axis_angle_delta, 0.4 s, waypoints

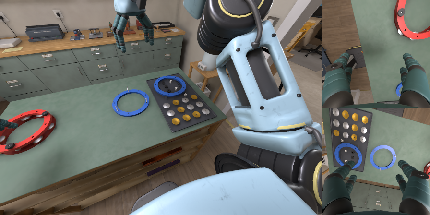R 549 -142 355, 0 -1 -100, -15 99 -1, 94, tips 19 -55 131, 19 55 132, -19 55 132, -19 -55 132. L 437 344 199, 0 0 -100, 98 -21 0, 112, tips 19 66 131, 19 -66 131, -19 -66 131, -19 66 131. Base. Head -26 49. Camera 124 -33 496, 59 -29 -76, -44 -90 0

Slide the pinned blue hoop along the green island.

right position: -0.9 1.8 -9.5; rotation: 0.01 0.01 1.00 40.0; gripper: 6.2; thumb: 0.0 1.9 -1.3; index: 0.0 -1.6 -1.0; middle: 0.0 -1.6 -1.0; ring: 0.0 1.7 -1.0
left position: 0.0 -0.1 0.0
base: 0.0 0.0 0.0
